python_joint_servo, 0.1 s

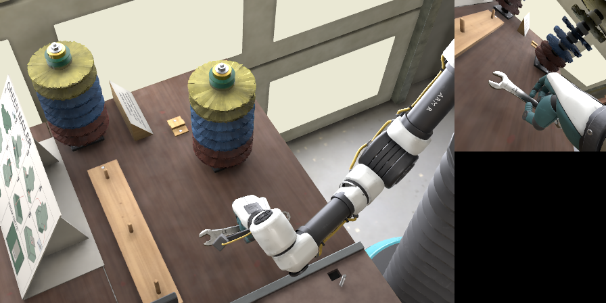R joints 25 10 64 -29 -105 111, 426 -428 51, -4 -6 -100, -50 -87 7, 4, tips 18 32 107, 18 60 108, 7 44 67, -10 41 60, -22 41 55. Torso joints 392. Base. Camera 936 -21 1242, -44 -39 -81, -66 75 0
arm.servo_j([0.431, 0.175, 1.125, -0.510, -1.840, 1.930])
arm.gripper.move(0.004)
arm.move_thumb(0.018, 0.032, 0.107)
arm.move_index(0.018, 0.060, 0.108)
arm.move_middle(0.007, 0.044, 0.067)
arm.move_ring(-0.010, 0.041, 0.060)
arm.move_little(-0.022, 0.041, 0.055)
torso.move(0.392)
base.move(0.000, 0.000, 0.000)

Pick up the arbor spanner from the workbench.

arm.servo_j([0.430, 0.172, 1.131, -0.515, -1.845, 1.929])
arm.gripper.move(0.000)
arm.move_thumb(0.018, 0.035, 0.105)
arm.move_index(0.019, 0.056, 0.106)
arm.move_middle(0.007, 0.044, 0.068)
arm.move_ring(-0.010, 0.041, 0.059)
arm.move_little(-0.021, 0.041, 0.055)
base.move(-0.007, -0.027, 0.084)
